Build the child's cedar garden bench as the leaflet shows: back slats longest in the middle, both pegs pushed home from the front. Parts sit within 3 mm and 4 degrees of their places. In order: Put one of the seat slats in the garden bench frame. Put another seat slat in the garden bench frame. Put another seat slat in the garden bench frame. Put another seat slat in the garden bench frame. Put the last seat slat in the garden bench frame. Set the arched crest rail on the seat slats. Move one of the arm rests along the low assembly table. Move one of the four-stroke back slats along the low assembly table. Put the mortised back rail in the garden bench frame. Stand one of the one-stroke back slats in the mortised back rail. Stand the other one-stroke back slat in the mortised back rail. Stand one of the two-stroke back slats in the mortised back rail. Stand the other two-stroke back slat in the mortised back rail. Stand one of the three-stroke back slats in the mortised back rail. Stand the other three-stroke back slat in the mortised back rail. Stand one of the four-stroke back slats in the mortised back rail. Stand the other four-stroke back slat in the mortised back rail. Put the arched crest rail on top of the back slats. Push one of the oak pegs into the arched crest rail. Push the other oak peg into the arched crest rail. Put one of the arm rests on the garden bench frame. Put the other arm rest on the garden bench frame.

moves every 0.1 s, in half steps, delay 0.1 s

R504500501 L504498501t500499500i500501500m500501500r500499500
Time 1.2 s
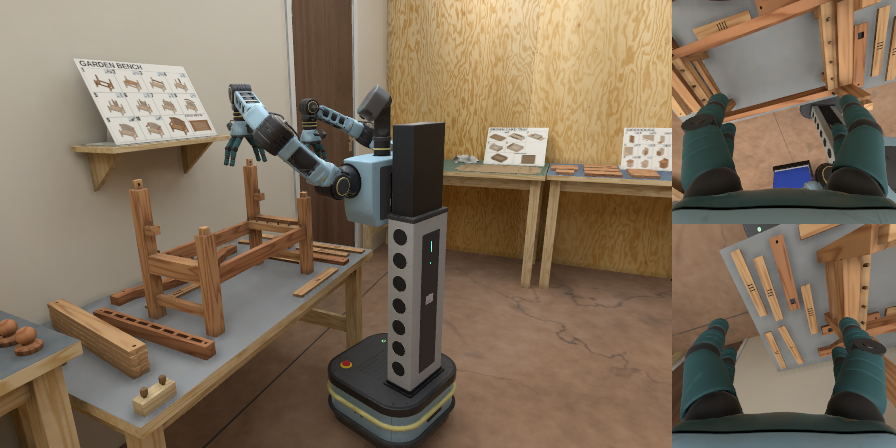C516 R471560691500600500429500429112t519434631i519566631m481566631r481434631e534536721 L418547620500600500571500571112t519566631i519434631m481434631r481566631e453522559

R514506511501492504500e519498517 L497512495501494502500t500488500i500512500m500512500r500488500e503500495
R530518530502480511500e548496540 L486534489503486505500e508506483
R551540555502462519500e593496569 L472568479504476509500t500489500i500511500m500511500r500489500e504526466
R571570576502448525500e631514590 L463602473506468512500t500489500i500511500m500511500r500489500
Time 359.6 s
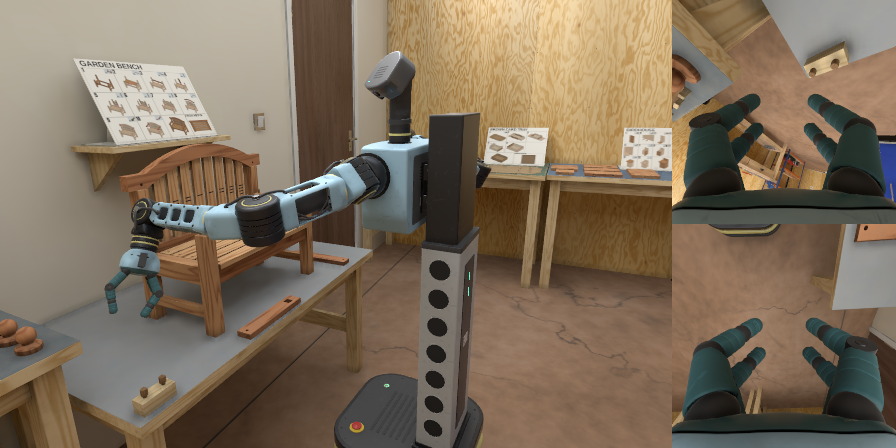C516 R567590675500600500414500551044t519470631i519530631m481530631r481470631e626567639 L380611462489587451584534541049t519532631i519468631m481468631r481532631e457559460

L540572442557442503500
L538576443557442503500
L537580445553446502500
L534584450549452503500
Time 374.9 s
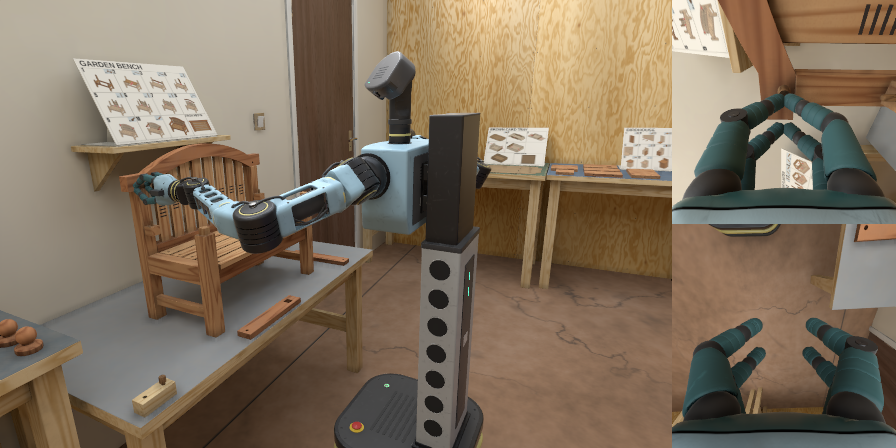C516 R567590675500600500414500551044t519470631i519530631m481530631r481470631e626567639 L357556550413499549499600500000t519507631i519494631m481494632r481506631e454564465

L493498504t500497499i500505498m500506498
Li500505497m500505497
hold
L502500499t500497498
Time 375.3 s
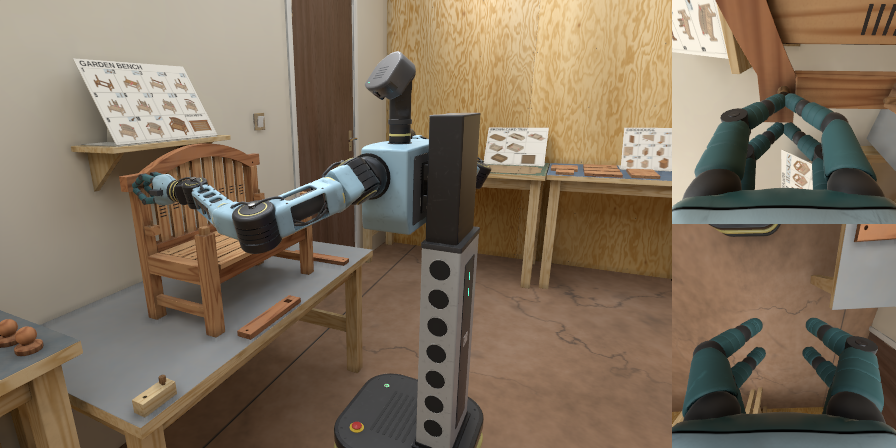C516 R567590675500600500414500551044t519470631i519530631m481530631r481470631e626568639 L356556551413499549499600500000t519507631i519495631m481494632r481506631e453564466

Lt500498498i500504498r500496497
hold
Li500504498m500505498r500496498
hold
hold
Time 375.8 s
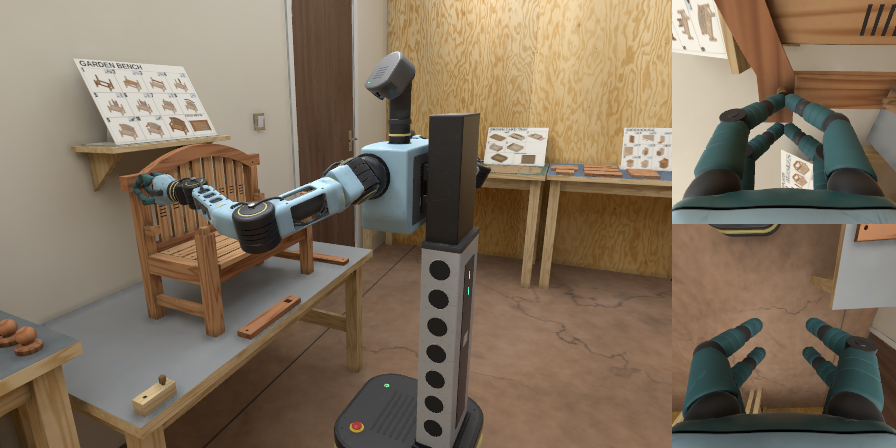C516 R567590675500600500414500551044t519470631i519530631m481530631r481470631e626567639 L356557551413499549499600500000t519508630i519495631m481494631r481507631e454564466

L522498487t500499500i500501499m500502499r500498499
L543500473t500507501i500493500m500493500r500506500
L565508451497498495500t500515501i500483501m500484501r500516501
L573520435494494488500t500517500i500481500m500482500r500518500
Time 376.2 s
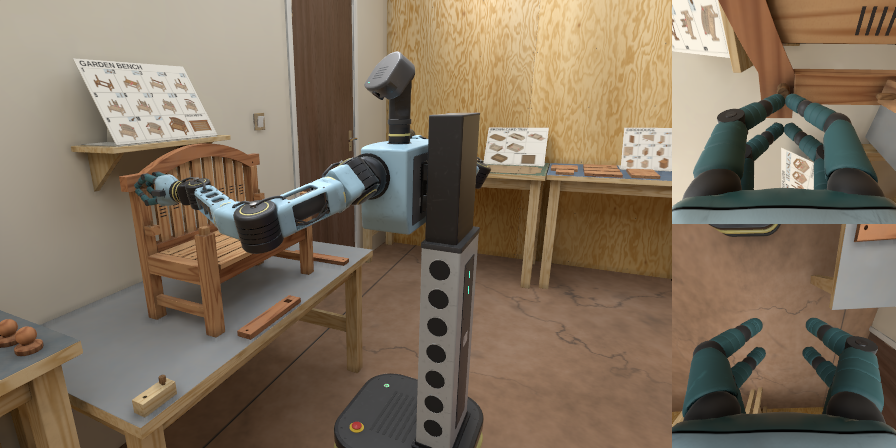C516 R566590675500600500414500551044t519470631i519530631m481530631r481470631e626567639 L360557549413499549499600500003t519511631i519492631m481491631r481509631e455564464

L557548413485486476500t500511500i500486500
L532576397476478462500i500493500r500507500
L508600387469472450500i500498500r500502500
L493612381465472440500m500499500
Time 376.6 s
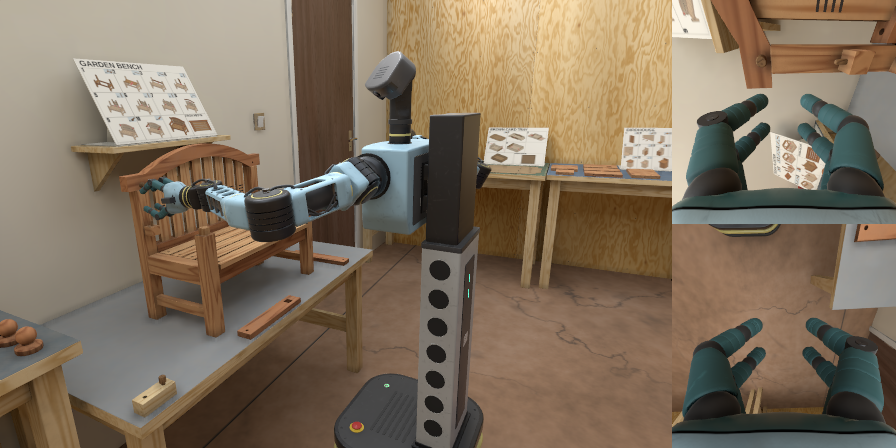C516 R567590675500600500414500551044t519470631i519530631m481530631r481470631e626567639 L367564536410514542512599493033t519525631i519476631m481476631r481525631e463555453

L492618377464476434500
L500618375464480432500t500499500m500501500
L512614376465486428500i500501500r500499500
L525612376468492427500
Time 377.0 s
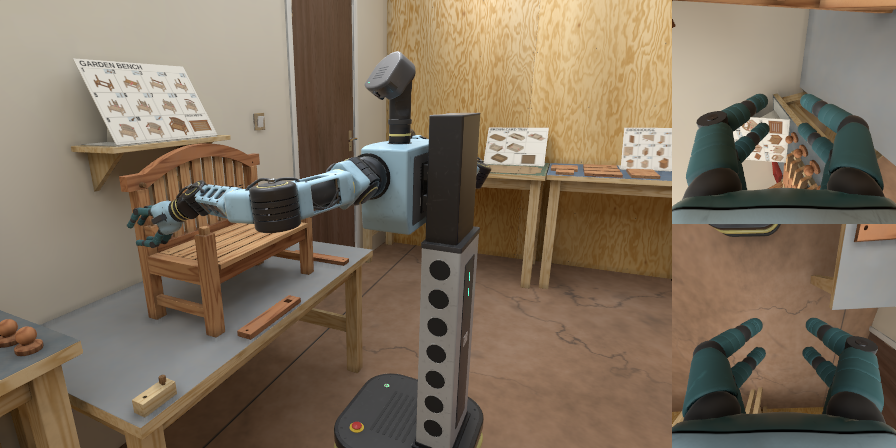C516 R567590675500600500414500551044t519470631i519530631m481530631r481470631e626567639 L366583517416549524545587479033t519524631i519476631m481475631r481525631e466550450

L533610376470500425500m500501500
L539610376472504426500
L545610377476510427500
L549608376478514427500
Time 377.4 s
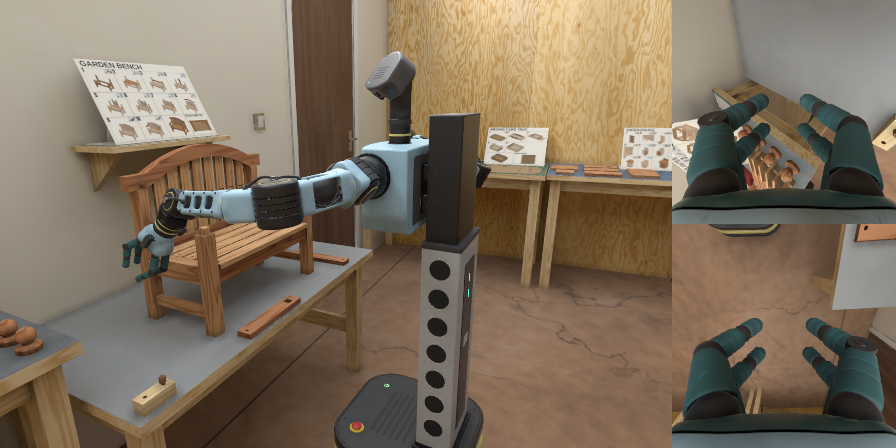C516 R567590675500600500414500551044t519470631i519530631m481530631r481470631e626567639 L371601497441580512573560467031t519524631i519476631m481476631r481524631e467548449

L556604375481516430500
L558600374483516432500
L561592368485512441500
L563588371487508448500
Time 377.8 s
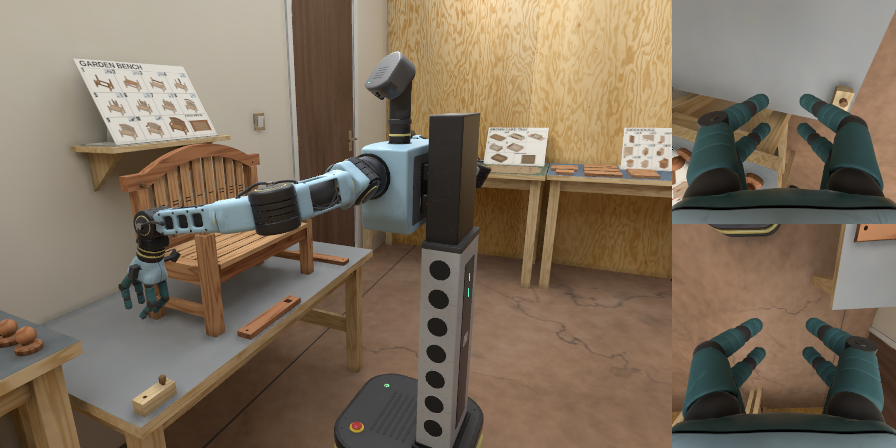C516 R567590675500600500414500551044t519470631i519530631m481530631r481470631e626567639 L379618478474596507586526456031t519524631i519476631m481476631r481524631e466551451

L558586382487504458500
L550586401489502469500
L535582428490500479500
L523572456494500488500
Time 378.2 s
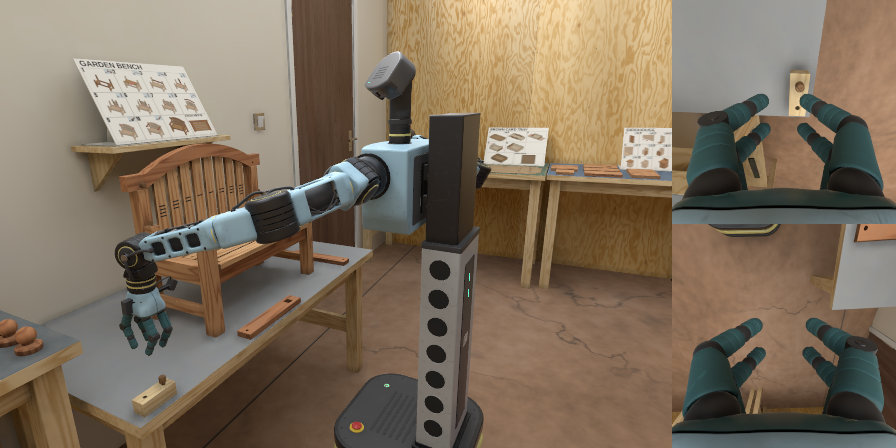C516 R567590675500600500414500551044t519470631i519530631m481530631r481470631e626567639 L388631460496600502588505453031t519524631i519476631m481476631r481524631e464556452

L513550478496500493500
L507528489
hold
hold
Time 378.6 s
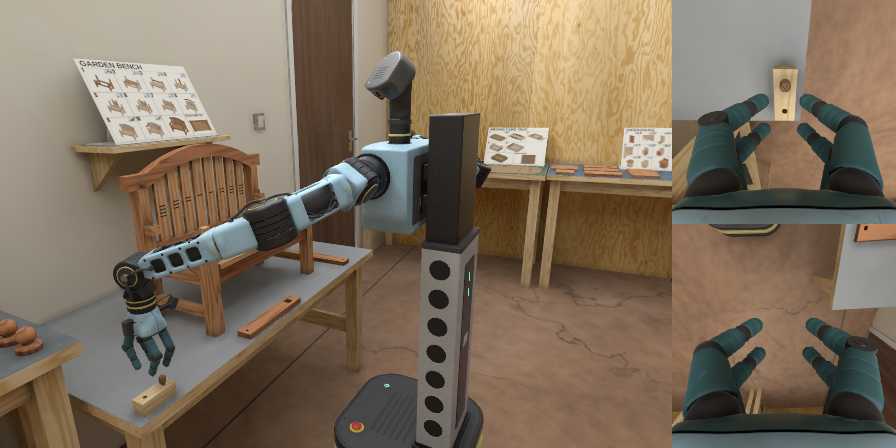C516 R567590675500600500414500551044t519470631i519530631m481530631r481470631e626567639 L390639456500600500588500453031t519524631i519476631m481476631r481524631e463560454

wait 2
L502498500
L502502500
L504518499
L504536499
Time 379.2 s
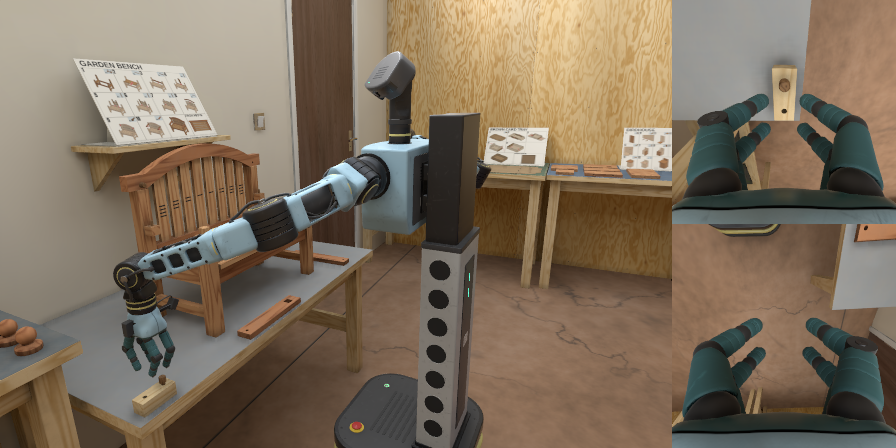C516 R567590675500600500414500551044t519470631i519530631m481530631r481470631e626567639 L390640456500600500588500453031t519524631i519476631m481476631r481524631e463560455

L504546499
L502548500
L502542500
L502536500
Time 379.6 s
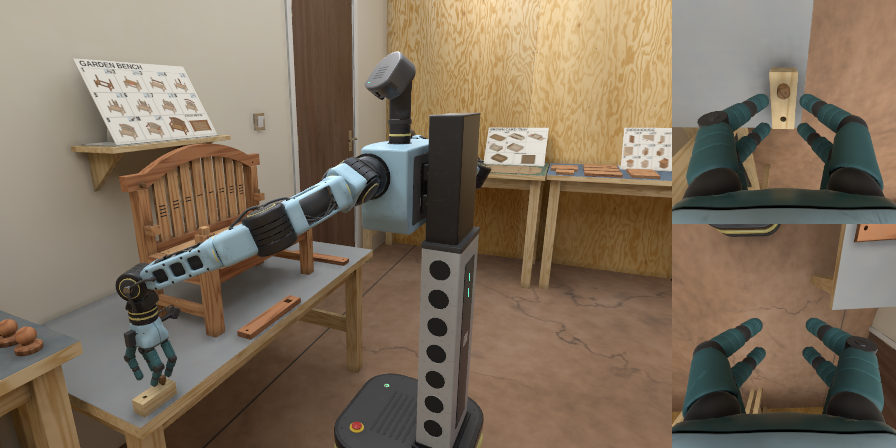C516 R567590675500600500414500551044t519470631i519530631m481530631r481470631e626567639 L390645456500600500588500453031t519524631i519476631m481476631r481524631e462563456

L502524500
hold
hold
L502500499
